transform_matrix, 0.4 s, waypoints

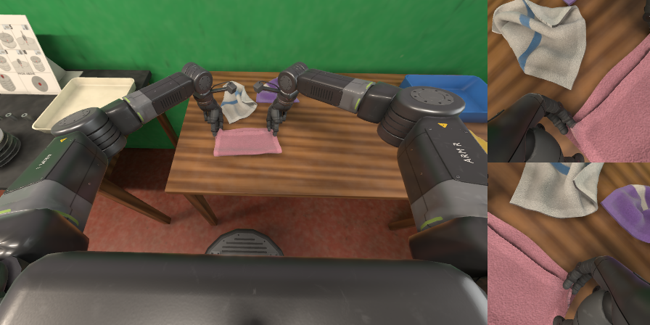R 540 -105 31, -53 0 -85, 84 14 -52, 39, tips 15 22 124, 23 75 124, 6 76 125, -10 41 66, -22 39 60. L 535 122 30, -53 0 -85, -84 14 52, 34, tips 15 -22 124, 24 -71 126, 6 -71 125, -10 -40 66, -22 -39 59. Base. Camera 82 2 565, 50 1 -87, 2 -100 0
right matrix: -0.123 0.842 -0.525 0.540 0.990 0.142 -0.003 -0.105 0.072 -0.520 -0.851 0.031; gripper: 0.039; thumb: 0.015 0.022 0.124; index: 0.023 0.075 0.124; middle: 0.006 0.076 0.125; ring: -0.010 0.041 0.066; little: -0.022 0.039 0.060
left matrix: -0.114 -0.842 -0.527 0.535 -0.991 0.136 -0.003 0.122 0.074 0.522 -0.850 0.030; gripper: 0.034; thumb: 0.015 -0.022 0.124; index: 0.024 -0.071 0.126; middle: 0.006 -0.071 0.125; ring: -0.010 -0.040 0.066; little: -0.022 -0.039 0.059
base: 0.000 0.000 0.000

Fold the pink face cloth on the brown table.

right matrix: -0.122 0.841 -0.527 0.541 0.990 0.142 -0.004 -0.106 0.072 -0.522 -0.850 0.029; gripper: 0.038; index: 0.024 0.076 0.126; middle: 0.006 0.073 0.125
left matrix: -0.114 -0.842 -0.528 0.535 -0.991 0.136 -0.003 0.122 0.074 0.522 -0.849 0.030; ring: -0.010 -0.040 0.065; little: -0.022 -0.039 0.060
